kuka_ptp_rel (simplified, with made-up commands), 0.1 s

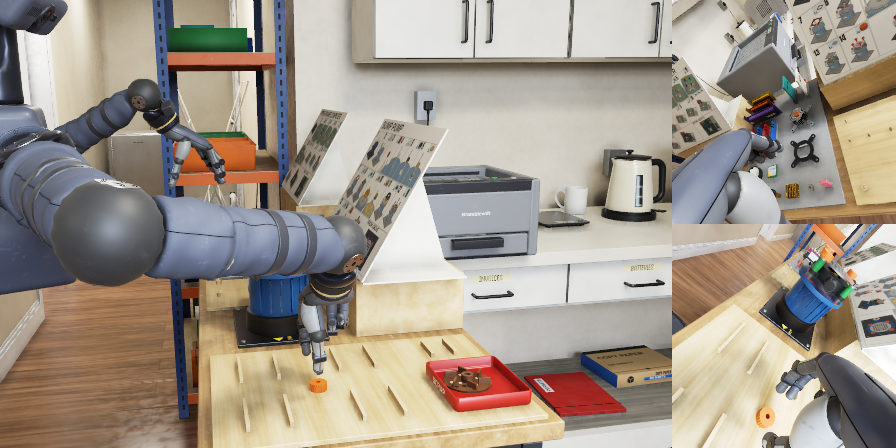R joints 113 93 -127 112 119 -55 -64, 391 -361 65, 2 3 -100, 36 93 4, 44, tips 15 17 124, 24 76 125, 7 77 125, -10 40 66, -21 39 60. L joints 66 71 -41 126 70 -91 47, 471 305 240, 0 0 -100, -100 0 0, 96, tips 15 12 123, 21 -106 124, 4 -106 125, -13 -107 122, -28 -104 102. Torso joints 635. Base. Camera -62 -1149 446, 52 83 -20, 85 -53 -1

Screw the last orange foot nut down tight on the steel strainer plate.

R: PTP_REL {A1 0.11, A2 -0.28, A3 0.29, A4 -0.02, A5 0.07, A6 -0.16, A7 0.40}
R: GRIP(43.6)
